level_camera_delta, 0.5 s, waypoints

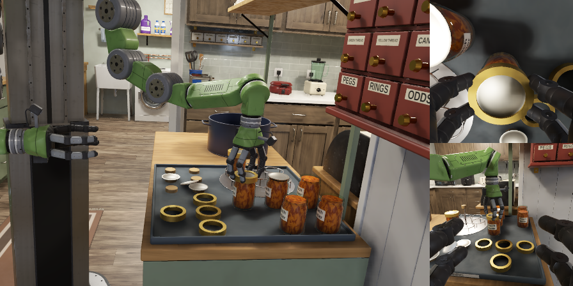R -287 253 862, 96 0 27, 27 0 -96, 81, tips 18 -48 147, 18 48 146, -18 48 146, -18 -49 147. L 118 373 1019, 0 100 0, -70 0 -71, 54, tips 19 35 146, 18 -36 146, -18 -36 146, -18 35 146. Base. Camera 485, 2 27 96, 100 -7 0

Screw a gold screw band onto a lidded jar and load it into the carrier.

R500500500500500500518t500491500i500509500m500509500r500491500 L492490498500455500486t499474492i503538487m502538487r502463487 B500500500
